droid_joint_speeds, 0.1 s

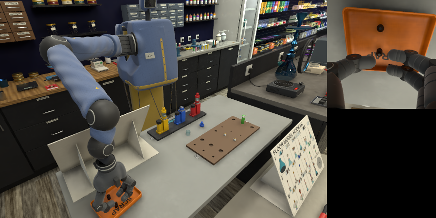R joints 104 42 -125 67 -69 19 4, 914 -533 35, 0 0 -100, -36 93 0, 19, tips 0 -22 158, 15 21 160, -15 20 160. Torso joints 688. Base. Camera 1379 -538 640, -80 37 -48, 44 89 -5

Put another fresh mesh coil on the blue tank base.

[0.03, 0.02, 0.15, 0.33, -0.07, -0.16, 0.33, 0.87, 0.000, 0.000, 0.000, 0.000, 0.000, 0.000, 0.000, 0.000, 0.000, 0.000, 0.000, 0.000, 0.00]
